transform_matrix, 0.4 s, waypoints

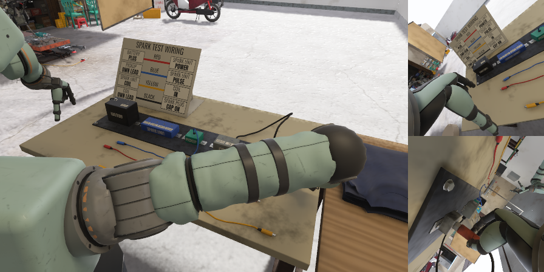R 498 -544 72, 97 -2 -26, 3 100 0, 12, tips 10 26 104, 16 51 105, -1 50 105. L 462 80 218, 0 1 -100, -100 0 0, 59, tips 13 10 103, 13 -86 105, 5 -37 63. Base. Camera -166 -334 572, 82 2 -57, 3 -100 1
right matrix: -0.257 0.025 0.966 0.498 0.011 1.000 -0.024 -0.544 -0.966 0.004 -0.257 0.072; gripper: 0.012; thumb: 0.010 0.026 0.104; index: 0.016 0.051 0.105; middle: -0.001 0.050 0.105
left matrix: -0.004 -1.000 0.002 0.462 -1.000 0.004 0.011 0.080 -0.011 -0.002 -1.000 0.218; gripper: 0.059; thumb: 0.013 0.010 0.103; index: 0.013 -0.086 0.105; middle: 0.005 -0.037 0.063
base: 0.000 0.000 0.000

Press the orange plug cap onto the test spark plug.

right matrix: -0.261 0.026 0.965 0.500 0.010 1.000 -0.024 -0.547 -0.965 0.003 -0.261 0.073; gripper: 0.017; thumb: 0.010 0.022 0.104; index: 0.018 0.054 0.106; middle: -0.002 0.053 0.106
left matrix: -0.104 -0.994 0.035 0.512 -0.976 0.109 0.187 0.046 -0.189 -0.015 -0.982 0.176; gripper: 0.031; thumb: 0.013 -0.003 0.098; index: 0.013 -0.067 0.091; middle: 0.005 -0.037 0.062
